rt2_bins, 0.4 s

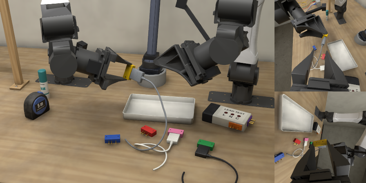R 274 -3 164, -40 83 -39, -36 25 90, 39. L 302 100 213, -4 -80 -60, -91 28 -31, 36. Camera 1087 266 554, -85 -25 -47, -27 96 -2

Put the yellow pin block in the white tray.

0 114 131 136 120 74 150 138 129 151 148 125 121 158 133
